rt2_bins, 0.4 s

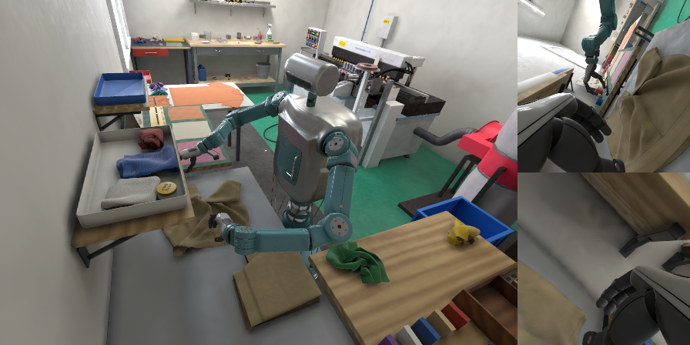R 607 -185 131, 41 -1 -91, 91 3 41, 37, tips 15 21 124, 21 72 125, 4 73 125. L 548 236 131, 34 -36 -87, 1 93 -38, 37, tips 15 -21 124, 21 -72 126, 4 -72 125. Base. Camera 678 831 860, -35 -73 -59, -92 38 7

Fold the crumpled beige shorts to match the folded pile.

0 81 116 146 127 142 158 155 128 127 128 128 129 128 128 128 128 90 97 128 128 144 126 139 128 131 129 128 125 128 128 125 128 128 128 128
